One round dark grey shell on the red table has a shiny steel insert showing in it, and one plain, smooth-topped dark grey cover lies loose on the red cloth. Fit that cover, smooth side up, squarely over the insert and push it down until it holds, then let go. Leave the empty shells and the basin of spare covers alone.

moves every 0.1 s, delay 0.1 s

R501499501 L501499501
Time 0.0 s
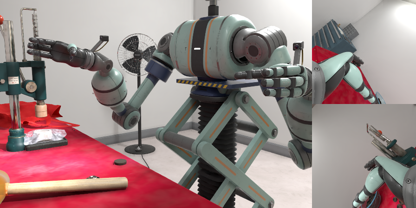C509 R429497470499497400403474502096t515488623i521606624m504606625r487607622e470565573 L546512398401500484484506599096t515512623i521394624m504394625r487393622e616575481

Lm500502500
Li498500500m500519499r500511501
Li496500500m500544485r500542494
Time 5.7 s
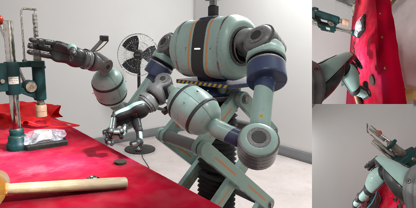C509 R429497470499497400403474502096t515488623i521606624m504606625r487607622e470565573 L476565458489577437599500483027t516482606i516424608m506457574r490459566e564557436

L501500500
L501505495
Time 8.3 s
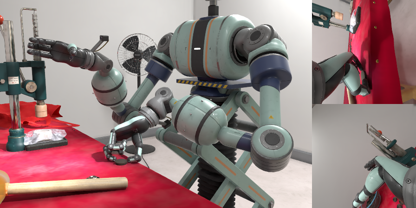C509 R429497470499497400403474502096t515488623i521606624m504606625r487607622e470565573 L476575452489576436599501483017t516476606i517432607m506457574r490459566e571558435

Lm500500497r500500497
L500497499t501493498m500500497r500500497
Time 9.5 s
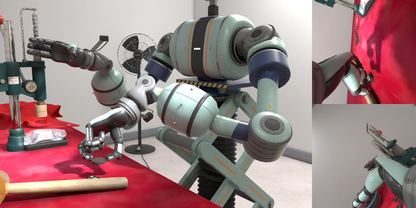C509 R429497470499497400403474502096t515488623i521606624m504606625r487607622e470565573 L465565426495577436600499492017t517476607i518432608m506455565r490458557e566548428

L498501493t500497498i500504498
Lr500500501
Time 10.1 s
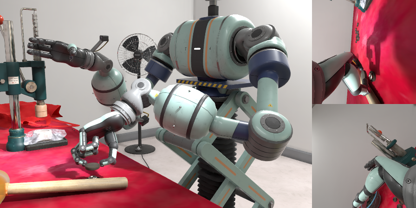C509 R429497470499497400403474502096t515488623i521606624m504606625r487607622e470565573 L463566422495577436600500492017t517476607i517431608m506456565r490457558e566547427

L501504499
L501509497
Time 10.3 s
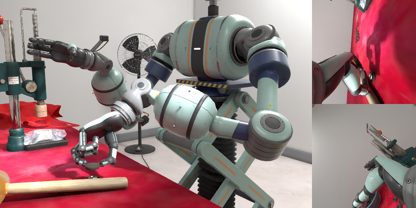C509 R429497470499497400403474502096t515488623i521606624m504606625r487607622e470565573 L463566422495577436600500492017t517476607i517431608m506456565r490457558e566547427

L502511498
L502509499
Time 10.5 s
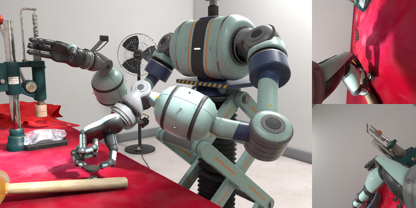C509 R429497470499497400403474502096t515488623i521606624m504606625r487607622e470565573 L463568421495577436600500492017t517476607i517431608m506456565r490457558e566548428

L501506500
L501504501
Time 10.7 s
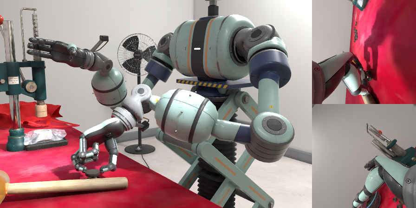C509 R429497470499497400403474502096t515488623i521606624m504606625r487607622e470565573 L463570421495577436600500492017t517476607i517431608m506456565r490457558e567549428

L501503501
L501503501
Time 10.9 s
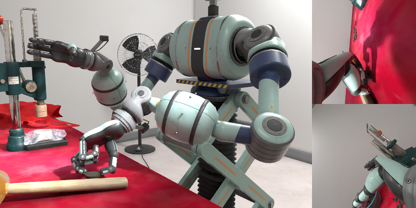C509 R429497470499497400403474502096t515488623i521606624m504606625r487607622e470565573 L463571421495577436600500492017t517476607i517431608m506456565r490457558e567549428

hold
hold
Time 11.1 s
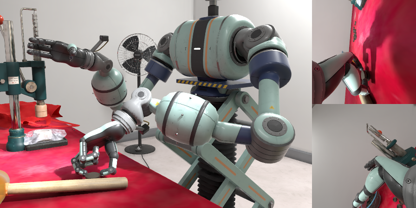C509 R429497470499497400403474502096t515488623i521606624m504606625r487607622e470565573 L463572421495577436600500492017t517476607i517431608m506456565r490457558e567549428

hold
L501500501t500495498i501507498
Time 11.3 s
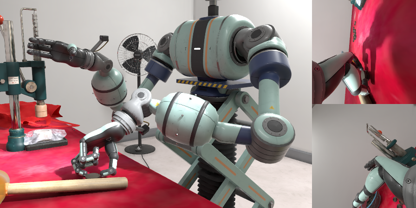C509 R429497470499497400403474502096t515488623i521606624m504606625r487607622e470565573 L463572421495577436600500492017t517476607i517431608m506456565r490457558e567549428

L501501501t500494498i502508497m500500499r500500499
L501502501t500493498i502509497
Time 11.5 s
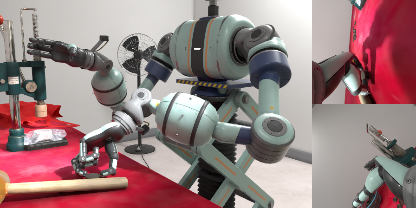C509 R429497470499497400403474502096t515488623i521606624m504606625r487607622e470565573 L463572421495577436600500492017t517476607i517431608m506456565r490457558e568549428

L501503501m500499498
L501505501t500491497i501510496r500500499
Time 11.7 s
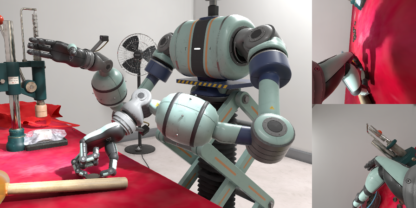C509 R429497470499497400403474502096t515488623i521606624m504606625r487607622e470565573 L463573421495577436600500492017t516476607i518432608m506456564r490457557e568549428

L501506500t501489496i501512495
L501505500t502488495i502513494
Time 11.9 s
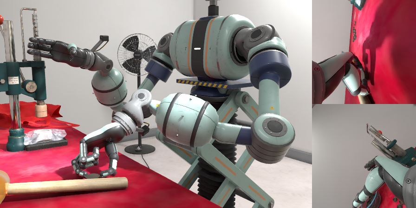C509 R429497471499497400403474502096t515488623i521606624m504606625r487607622e470565573 L463573421495577436600500492018t515476607i518432608m506455563r490457557e568550429

Lt503486495i503515494
Lt503485494i503516493
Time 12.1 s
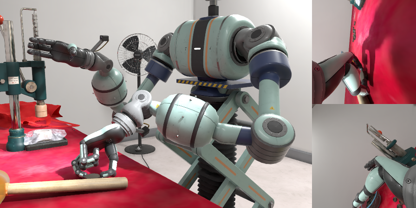C509 R429497471499497400403474502096t515488623i521606624m504606625r487607622e470565573 L463573421495577436600500492018t515476607i517432608m506455563r490457556e568550429

Lt503484493
hold
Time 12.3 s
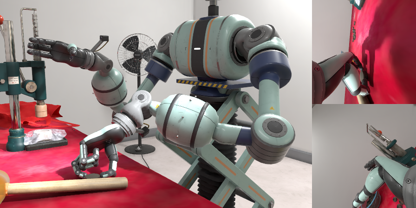C509 R429497470499497400403474502096t515488623i521606624m504606625r487607622e470565573 L463574421495577436600500492018t516476607i518432608m506455563r490457556e568550429

Li503516492
Lt501490497i501510496
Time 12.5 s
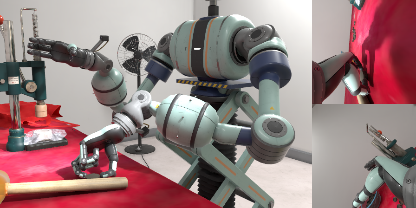C509 R429497470499497400403474502096t515488623i521606624m504606625r487607622e470565573 L463574421495577436600500492017t516476607i518432608m506455563r490457556e568550429

Lt500498500i500502500
L501501500t500501500i500499500
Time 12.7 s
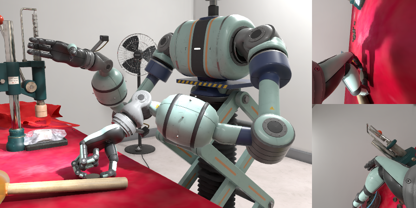C509 R429497470499497400403474502096t515488623i521606624m504606625r487607622e470565573 L463574421495577436600500492017t516476607i517432608m506455563r490457556e568550429

L501500500
L501499500t500502500i500499500
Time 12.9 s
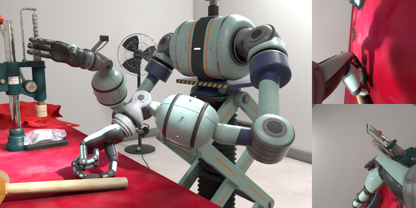C509 R429497470499497400403474502096t515488623i521606624m504606625r487607622e470565573 L463574421495577436600500492018t516476607i517431608m506455563r490457556e568550429

L501497501t500502500i500498500
Lt499505500i499495500m500500501r500500501
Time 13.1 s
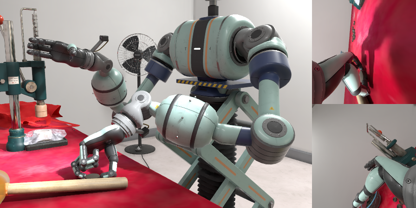C509 R429497470499497400403475502096t515488623i521606624m504606625r487607622e470565573 L463574421495577436600500492019t516477607i518431608m506455563r490457556e568550429

L501497500t499507501i499492500m500501505r500502505
L501496500t500507502i499492501m500502507r500501505
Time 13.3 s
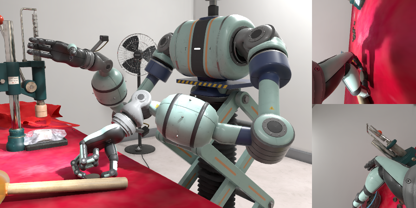C509 R429497470499497400403474502096t515488623i521606624m504606625r487607622e470565573 L463574421495577436600500492024t515480607i517428608m506455563r490457557e568550429

L501491501t500504501m500502508r500501505
L501484503i499498500m500500506r500501505
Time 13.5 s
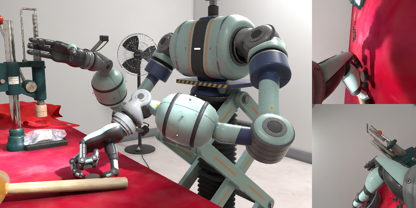C509 R429497470499497400403474502096t515488623i521606624m504606625r487607622e470565573 L463573421495577436600500492030t515485608i516422609m506456569r490459561e568550429

L501477506m500500504r500501504
L502472510
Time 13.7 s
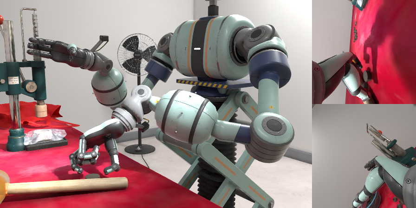C509 R429497470499497400403474502096t515488623i521606624m504606625r487607622e470565573 L463569421495577436600500492032t515485608i516421609m506457573r490460564e567549428

L502469515r500500501
L502468520r500500501
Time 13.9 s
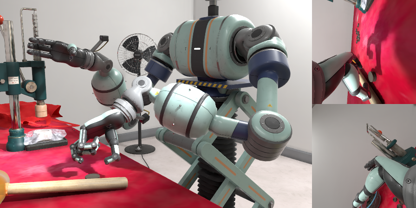C509 R429497470499497400403474502096t515488623i521606624m504606625r487607622e470565573 L463563424495577436600500492031t515485608i516421608m506457574r490460565e565547428

L502470523500499499500
L502474524
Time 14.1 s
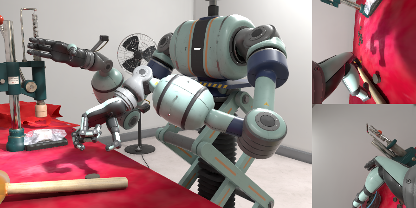C509 R429497470499497400403474502096t515488623i521606624m504606625r487607622e470565573 L464557428495577436600500492031t515485608i516421608m506457574r490460566e562546427

L502480522
L502485517
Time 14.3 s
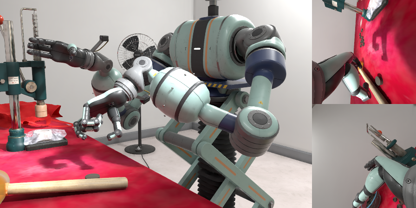C509 R429497470499497400403474502096t515488623i521606624m504606625r487607622e470565573 L464552433496577436600499492031t515485608i516421608m506457574r490460566e558545428

L502492508500500500500
hold
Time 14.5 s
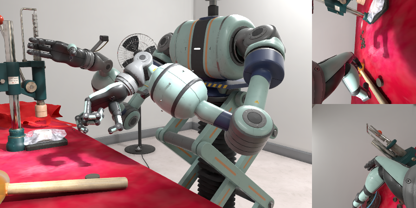C509 R429497470499497400403474502096t515488623i521606624m504606625r487607622e470565573 L464549436496577436600499492031t515485608i516421608m506457574r490460566e555544429

hold
hold
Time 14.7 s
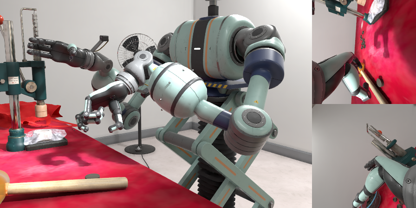C509 R429497470499497400403474502096t515488623i521606624m504606625r487607622e470565573 L464549436496577436600499492031t515485608i516421608m506457574r490460566e555544429

hold
hold
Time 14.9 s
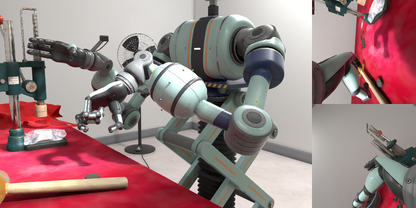C509 R429497470499497400403474502096t515488623i521606624m504606625r487607622e470565573 L464549436496577436600499492031t515485608i516421608m506457574r490460566e555544429

hold
hold
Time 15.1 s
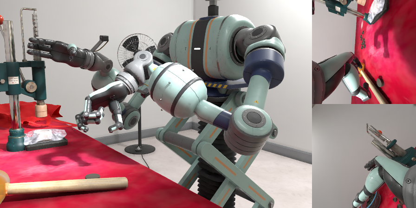C509 R429497470499497400403474502096t515488623i521606624m504606625r487607622e470565573 L464549436496577436600499492031t515485608i516421608m506457574r490460566e555544429

hold
hold
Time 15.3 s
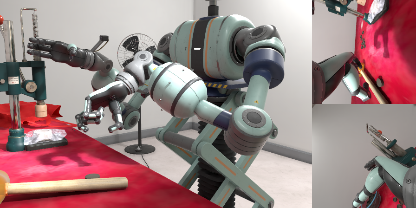C509 R429497470499497400403474502096t515488623i521606624m504606625r487607622e470565573 L464549436496577436600499492031t515485608i516421608m506457574r490460566e555544429

done
